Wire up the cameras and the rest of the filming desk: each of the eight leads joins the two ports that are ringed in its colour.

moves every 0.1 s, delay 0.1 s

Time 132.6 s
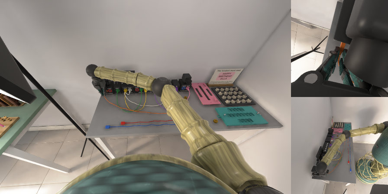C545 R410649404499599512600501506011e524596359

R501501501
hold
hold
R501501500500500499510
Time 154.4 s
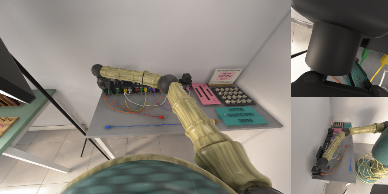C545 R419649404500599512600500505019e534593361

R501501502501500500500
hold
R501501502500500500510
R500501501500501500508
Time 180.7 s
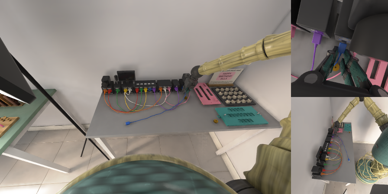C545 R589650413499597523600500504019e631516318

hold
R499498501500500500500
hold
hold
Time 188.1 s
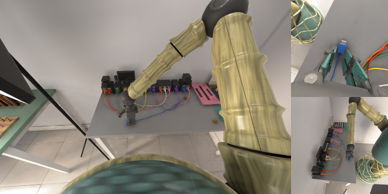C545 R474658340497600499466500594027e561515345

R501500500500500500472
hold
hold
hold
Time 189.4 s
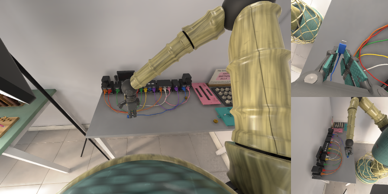C545 R478644346496600499476500597019e572508340

R517494531500527499500e509493493
R518495531501527500500e508493494
R518495531501527500500e507493494
R517495531500527500500e504494494
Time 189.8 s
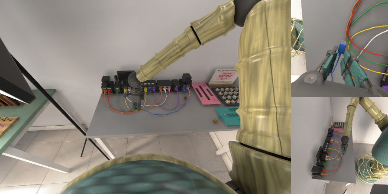C545 R486641359496600500517500599019e577505337

R517495531500527499500e503495495
R518495531501527499500e502495496
R518495530501527500500
R517495530500527500500
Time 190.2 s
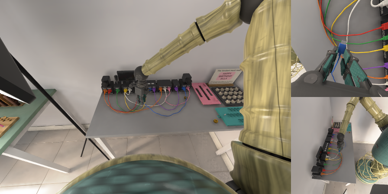C545 R493639373497600502555500583019e579503335

R517495531500527499500
R517495531500527499500e497497498
R517495530501527500500e499498499
R518496530501527500500
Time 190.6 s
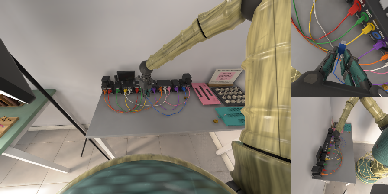C545 R501636387498600502584500554019e579502334

R517497529500526500500
R513502525500524499500
R510508520501521499500
R507517515501512500500e492510509
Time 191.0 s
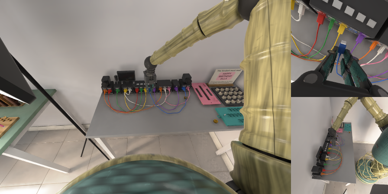C545 R508636399499600503599500517019e576502335

R505525512500504500500e497518513
R503525509e496517512
R501520504e495511508
R499510501e497506505
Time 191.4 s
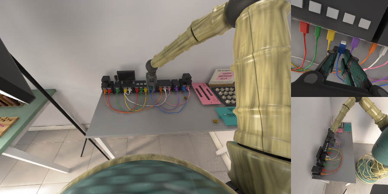C545 R510645405500600502600500505019e574508339

R499504500
hold
R501501500
hold
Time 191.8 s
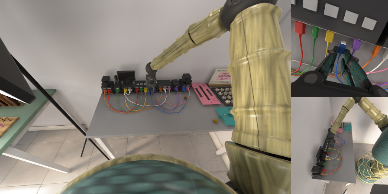C545 R510648405500600503600500506019e573510341

hold
hold
R499500503
R498500505
R497500507
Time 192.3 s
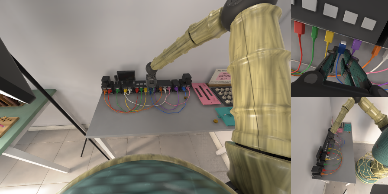C545 R510649406500600503600500506019e573510341

R498500507
R499500507501500500500
R499500506
R499500505
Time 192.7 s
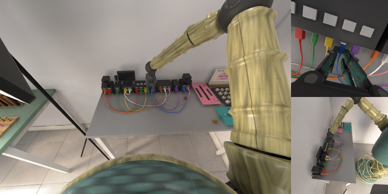C545 R510649409500600503600500506019e572511342

R499500506
R499500507
R500501508
R500501509
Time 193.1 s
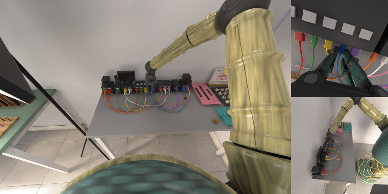C545 R510649411500600503600500506019e572512343

R499501509
hold
hold
R500501504
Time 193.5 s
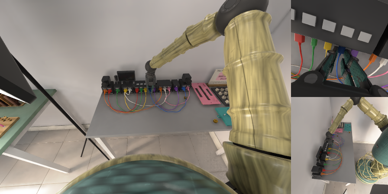C545 R509648412500600502600500506019e572513344

R500501502
R500501501
hold
hold
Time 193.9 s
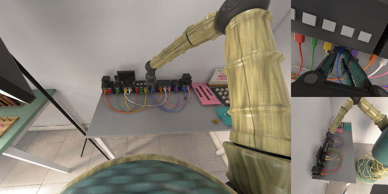C545 R510649411500600503600500506019e572512343

R499501501500500500510
R499499499500500500508
R500491493e505492494
R501479486e508483488
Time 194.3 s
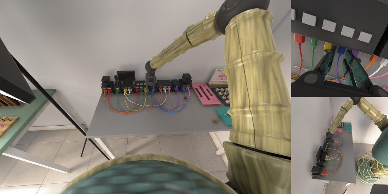C545 R510649411500600503600500506028e572512343

R501469479e509475482
R500463474500500500540e510470476
R500457470500500500540e512467472
R501453468500500500540e514465468
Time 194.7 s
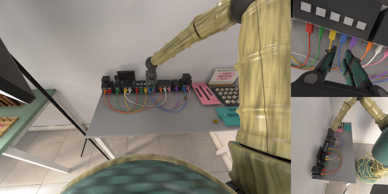C545 R510637403500600504600500506030e575502335

R502451467499500500540e516467466
R502452467499500500540e516470466
R501455469499500500530e515473467
R500460472e514478470
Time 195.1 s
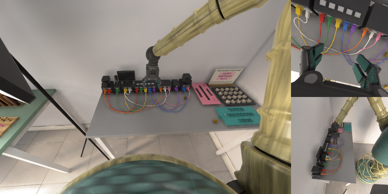C545 R511616389500600504600500506104e582487320

R500471479e510485478
R500481487e507491486
R500491494
R500497498
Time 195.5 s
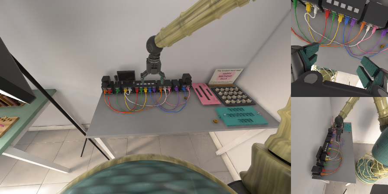C545 R511602379500600504600500506112e587479310

hold
hold
hold
hold
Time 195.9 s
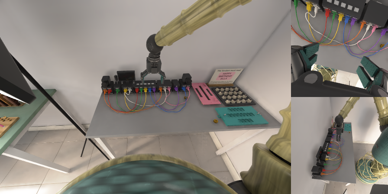C545 R511602379500600503600500506112e587479309

hold
hold
hold
hold
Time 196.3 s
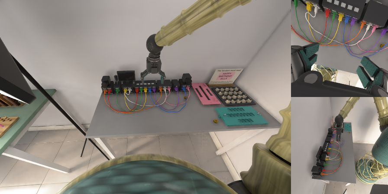C545 R511602379500600503600500506112e587479309

hold
hold
hold
hold
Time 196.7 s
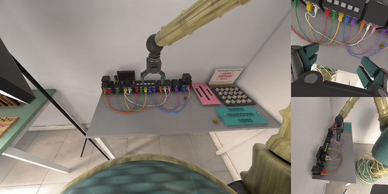C545 R511602379500600503600500506112e587479309

done
